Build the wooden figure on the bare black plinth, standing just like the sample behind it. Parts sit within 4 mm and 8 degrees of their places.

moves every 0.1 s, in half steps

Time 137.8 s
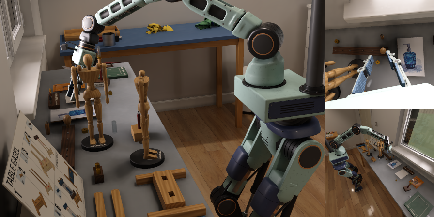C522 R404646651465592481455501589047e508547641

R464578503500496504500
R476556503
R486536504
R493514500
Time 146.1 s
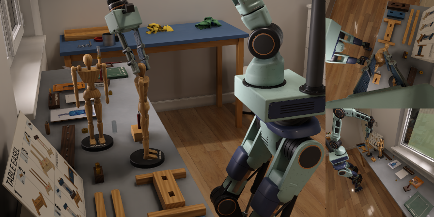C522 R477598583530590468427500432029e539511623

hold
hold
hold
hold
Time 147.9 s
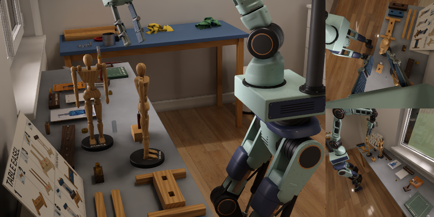C522 R472580602530590468426500432047e539511627

R498500504
hold
hold
hold
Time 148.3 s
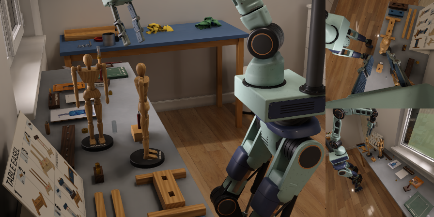C522 R472580602530590468427500432047e539512627

hold
hold
hold
hold
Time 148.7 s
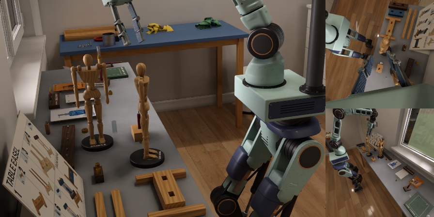C522 R472580602530590468427501432047e539512627

hold
hold
hold
hold
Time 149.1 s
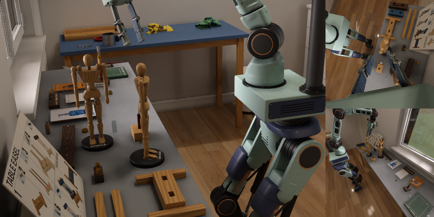C522 R472580602530590468427500432047e539512627

done
